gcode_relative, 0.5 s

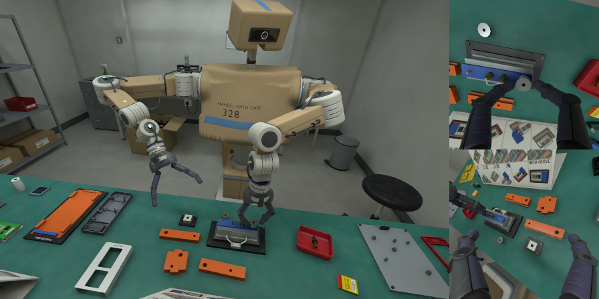R 411 -205 161, 45 54 -71, 37 -84 -40, 126, tips 0 -84 140, 0 84 141. L 432 59 96, 0 0 -100, -21 98 0, 33, tips 0 25 146, 0 -24 146. Base. Camera 903 9 641, -85 -10 -51, -14 99 3

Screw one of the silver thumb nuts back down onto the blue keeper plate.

T2 G91 G1 X-0.1 Y0.2 Z0.4 A0.3 B0.5 C57.0 S33.1
